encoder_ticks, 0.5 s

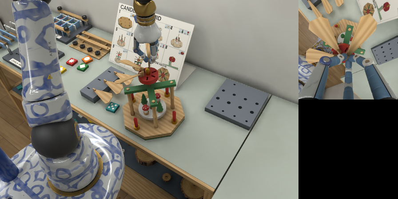R joints -48 28 -54 102 25 63 46, 499 52 283, 0 0 -100, 50 -87 0, 2, tips 0 -11 146, 4 6 146, -7 5 145. Torso joints 567. Base. Camera -89 -444 879, 52 46 -72, 60 -80 -8
1506,2372,1439,3204,2335,2766,2570,2,0,-11,146,4,6,146,-7,5,145,567,0,0,2048

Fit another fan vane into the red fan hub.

1462,2381,1425,3227,2312,2727,2614,0,0,1,140,-9,-4,136,7,-3,136,567,0,0,2048
